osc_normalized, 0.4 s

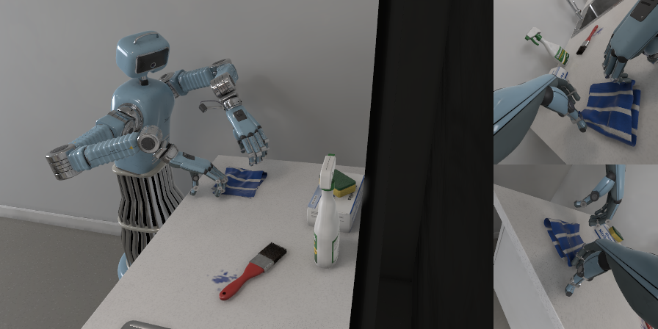R 494 -377 23, -6 -15 -99, 90 42 -12, 59, tips 16 52 128, 24 127 127, 6 128 127, -11 128 122, -28 131 106. L 604 -244 93, -2 20 -98, -70 69 16, 60, tips 16 -51 128, 25 -128 127, 7 -127 127, -11 -128 123, -27 -131 106. Camera 1051 -1419 758, -32 81 -49, 94 32 -8

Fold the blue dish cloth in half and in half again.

[0.000, 0.000, 0.000, 0.000, 0.000, 0.000, -0.09, 0.000, 0.000, 0.000, 0.007, 0.001, -0.001, 0.000, 0.000, 0.000, 0.000, 0.000, 0.000, 0.000, 0.000, 0.000, -0.093, -0.077, -0.017, -0.283, -0.118, 0.136, -0.12, 0.000, 0.000, 0.000, 0.000, 0.000, 0.000, 0.000, 0.000, 0.000, 0.000, 0.000, 0.000, 0.000, 0.000, 0.000]
